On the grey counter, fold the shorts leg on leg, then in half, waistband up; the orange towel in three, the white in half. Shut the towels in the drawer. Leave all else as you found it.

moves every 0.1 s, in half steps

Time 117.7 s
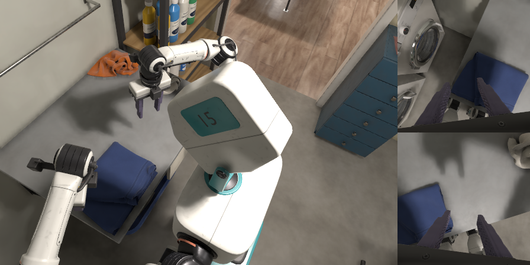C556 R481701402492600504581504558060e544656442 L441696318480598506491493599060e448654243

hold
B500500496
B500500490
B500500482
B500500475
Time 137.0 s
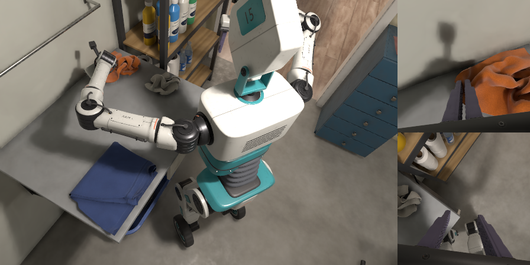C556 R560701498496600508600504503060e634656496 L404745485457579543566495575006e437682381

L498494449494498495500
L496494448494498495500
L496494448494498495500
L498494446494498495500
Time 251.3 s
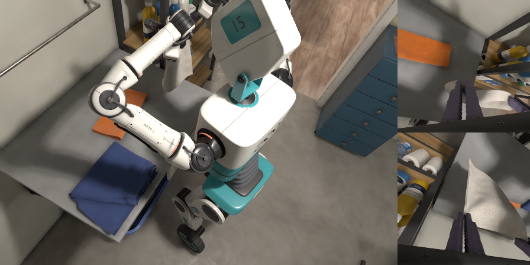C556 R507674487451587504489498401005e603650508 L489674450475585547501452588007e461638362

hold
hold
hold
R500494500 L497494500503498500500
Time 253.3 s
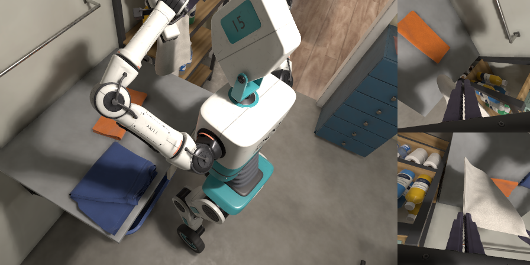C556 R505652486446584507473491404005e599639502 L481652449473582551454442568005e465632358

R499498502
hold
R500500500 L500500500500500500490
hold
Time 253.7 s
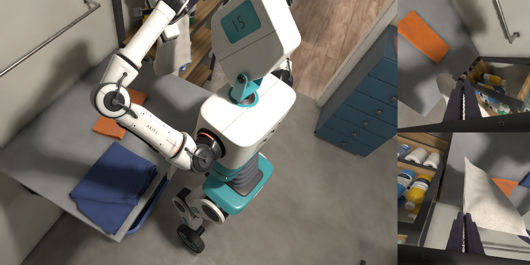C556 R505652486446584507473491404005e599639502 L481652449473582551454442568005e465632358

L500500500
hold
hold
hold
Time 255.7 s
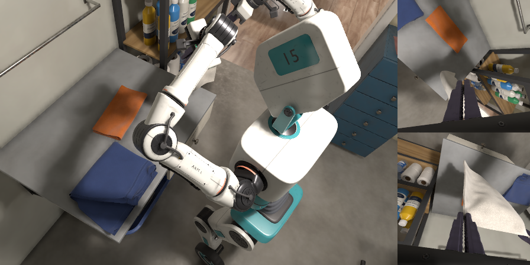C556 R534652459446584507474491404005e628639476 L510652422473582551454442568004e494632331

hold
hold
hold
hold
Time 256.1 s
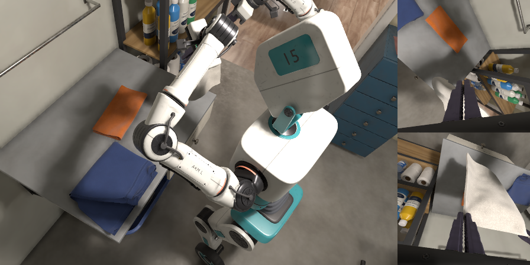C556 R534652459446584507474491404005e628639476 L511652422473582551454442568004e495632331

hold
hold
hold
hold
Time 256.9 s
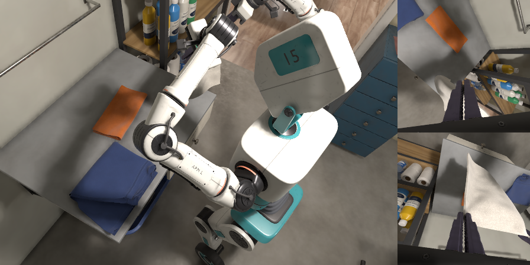C556 R534652459446584507474491404005e628639476 L511652422473582551454442568004e495632331

hold
hold
hold
hold
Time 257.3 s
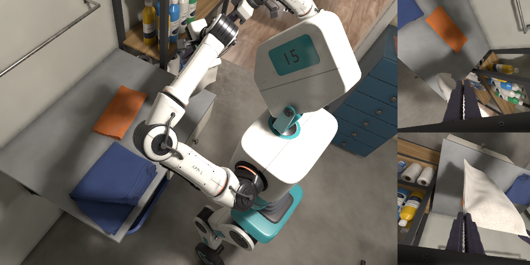C556 R534652459446584507474491404005e628639476 L511652422473582551454442568004e495632331

hold
hold
hold
hold
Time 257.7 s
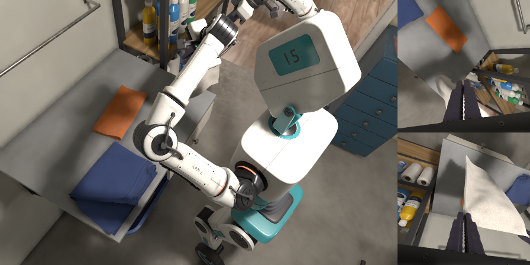C556 R534652459446584507474491404005e628639476 L511652422473582551454442568004e495632331

hold
hold
hold
hold
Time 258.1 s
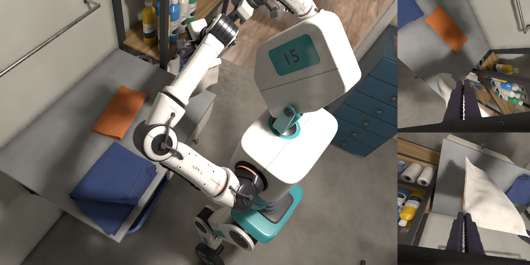C556 R534652459446584507474491404005e628639476 L511652422473582551454442568004e495632331

hold
hold
hold
hold
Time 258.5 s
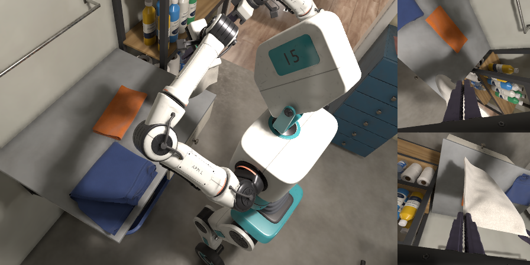C556 R534652459446584507474491404005e628639476 L511652422473582551454442568004e495632331

hold
hold
hold
hold
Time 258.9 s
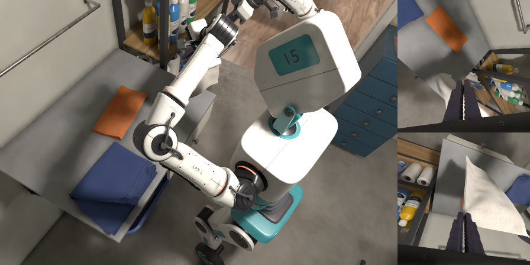C556 R534652459446584507474491404005e628639476 L511652422473582551454442568004e495632331

hold
hold
hold
hold
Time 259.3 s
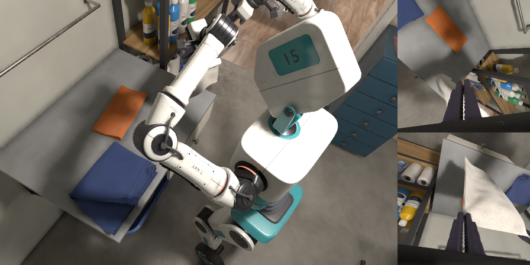C556 R534652459446584507474491404005e628639476 L511652422473582551454442568004e495632331

hold
hold
hold
hold
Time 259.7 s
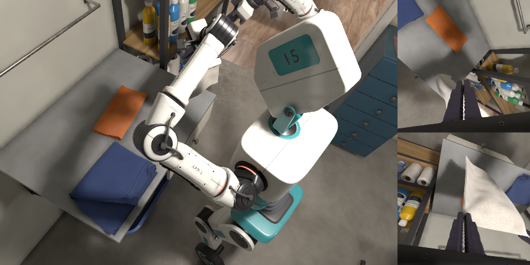C556 R534652459446584507474491404005e628639476 L511652422473582551454442568004e495632331

hold
hold
hold
hold
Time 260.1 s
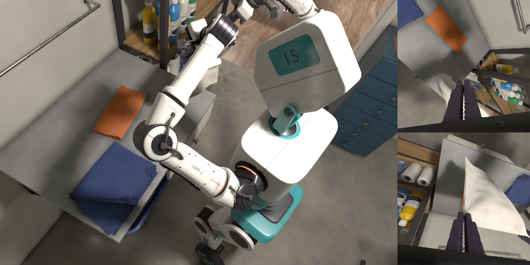C556 R534652459446584507474491404005e628639476 L511652422473582551454442568004e495632331

hold
hold
hold
hold
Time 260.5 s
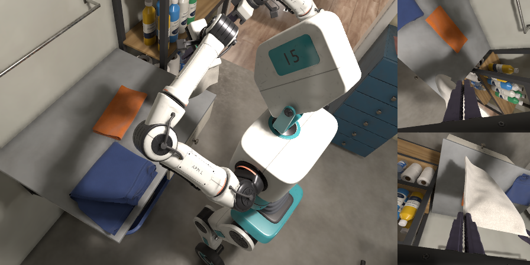C556 R534652459446584507474491404005e628639476 L511652422473582551454442568004e495632331

hold
hold
hold
hold
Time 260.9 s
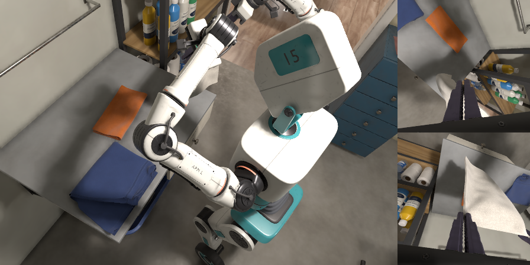C556 R534652459446584507474491404005e628639476 L511652422473582551454442568004e495632331

hold
hold
hold
hold
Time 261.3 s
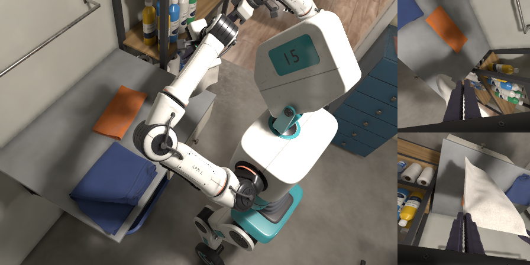C556 R534652459446584507474491404005e628639476 L511652422473582551454442568004e495632331

hold
hold
hold
hold
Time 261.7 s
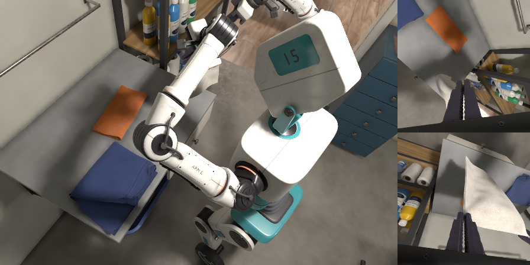C556 R534652459446584507474491404005e628639476 L511652422473582551454442568004e495632331

hold
hold
hold
hold
R495506504501496498500 L495506504500498497500
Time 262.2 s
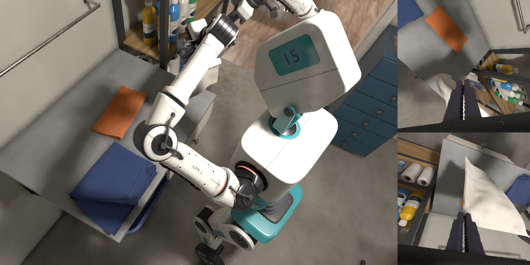C556 R534652459446584507474491404005e628639476 L511652422473582551454442568004e495632331

R488512506503490500500 L488512506501496496500
R480516510506484499500 L480518507502494494500
R476520512508480499500 L476522509502492491500
R472526514508478499500 L473526513501490488500
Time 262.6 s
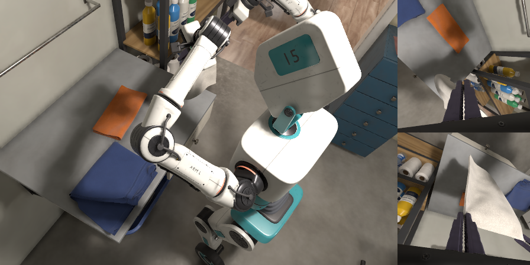C556 R531656461446584504485495401005e626642477 L507655424474582551449444565004e492634331

R470528517508476499500 L471530516502488487500
R470528517510474497500 L469530515504488488500
R469526515510474497500 L470528513504488488500
R469526515511474498500 L473528513502488487500
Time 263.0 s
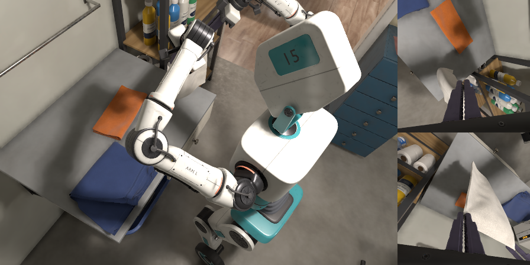C556 R524662465447585499504502400005e621645478 L500662427478583550438448559004e489639331

R473526517511474498500 L472528514501490488500
R474526515508474499500 L474528515503490490500
R474524515508474499500 L475526514504488488500
R474524515510474497500 L476526512502488487500
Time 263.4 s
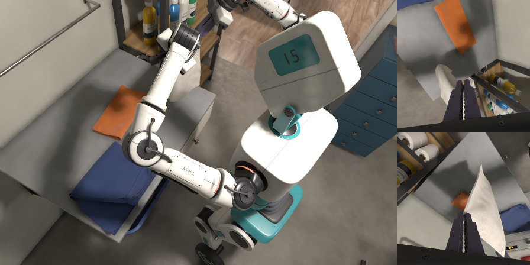C556 R518667468449586495524509403004e616649479 L494668430481584550429453552004e486643331

R474524515511474498500 L476524512502488487500
R474524515510474500500 L476524512502488487500
R474524515509476502500 L478524513502486487500
R475522517509476502500 L478524513501484488500
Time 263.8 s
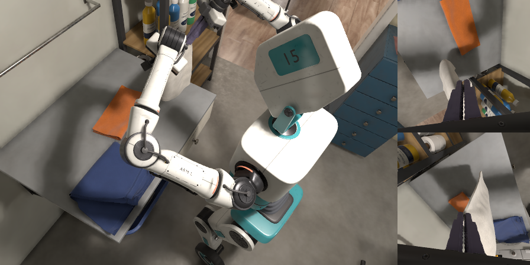C556 R512673471451587491543515411004e610652478 L489674433485585550420460544004e484647332

R475522517509474502500 L479524515501486488500
R475522517509474502500 L480524513502486487500
R477522515509476502500 L479522512502484487500
R477520515509476502500 L479522512502484487500
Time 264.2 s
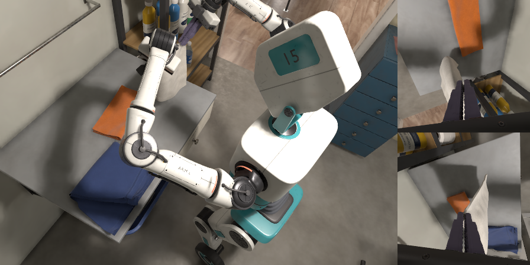C556 R506678475452587487560521423004e604655477 L484679436488586549412468534004e483650334

R477520515509476502500 L480522513502486487500
R477520515508476499500 L480522513501486488500
R479520515508476499500 L483520513501486488500
R482518514509476502500 L484518511501486488500
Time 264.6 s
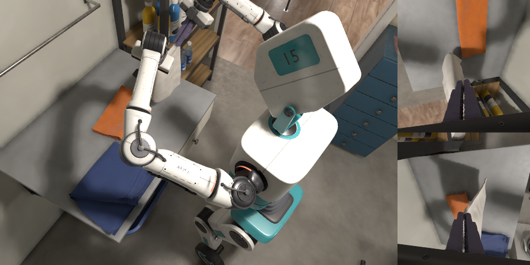C556 R501683478455588484573525437004e597656474 L480684439491587549406476524004e482653336

R483516513508480503500 L487516510503488490500
R487512510506484502500 L491512508502490491500
R491508506504490501500 L492508504502492494500
R495504504503496500500
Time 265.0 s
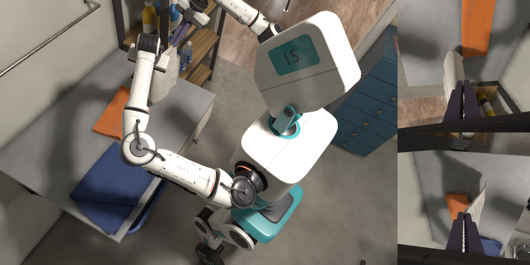C556 R498685480456588482580529448004e593657472 L478687440493586550403482516004e482655336

hold
L500500500498500499500
R502500501500500500500
hold
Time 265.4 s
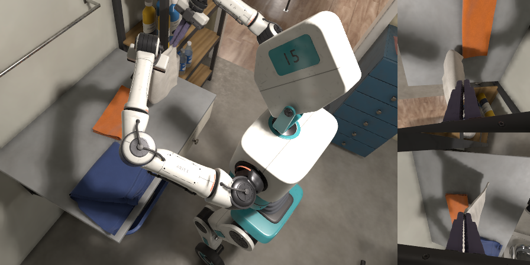C556 R498685480457588482581529449004e592657472 L477687440493587549403483516004e482655337

hold
hold
hold
hold
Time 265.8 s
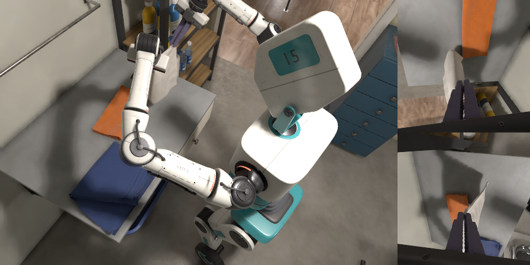C556 R498686480457588482581529448004e592657472 L478687440493587549403483516004e482655337

hold
hold
hold
hold
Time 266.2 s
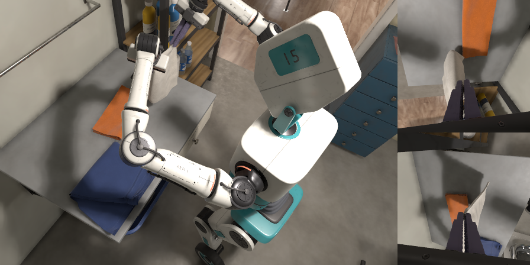C556 R498686480457588482581529448004e592657472 L478687440493587549403483516004e482655337

hold
hold
hold
hold
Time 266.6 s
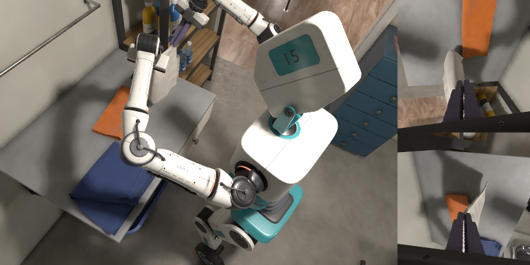C556 R498686480457588482581529448004e592657472 L478687440493587549403483516004e482655337

hold
hold
hold
hold
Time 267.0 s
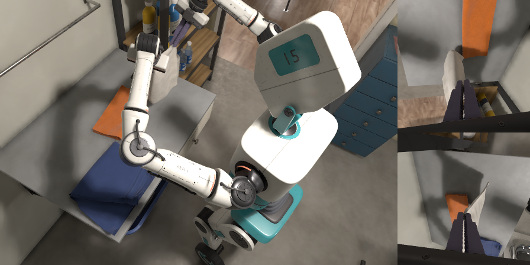C556 R498686480457588482581529448004e592657472 L478687440493587549403483516004e482655337

hold
hold
hold
R494500505502498501500 L494500505
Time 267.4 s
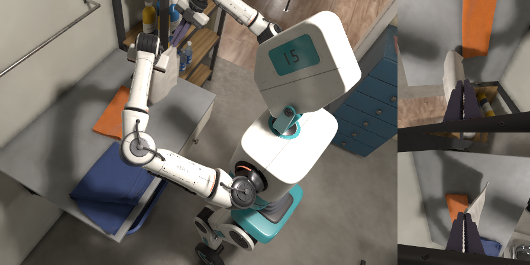C556 R498685481456588482581529449004e592657472 L477687440493587549403483516004e482655337

R487502510502498504500 L487502510502498501500
R481504516505500506500 L481506516
R476508522506500509500 L476508522503496500500
R474510525507498510500 L474508525504496501500
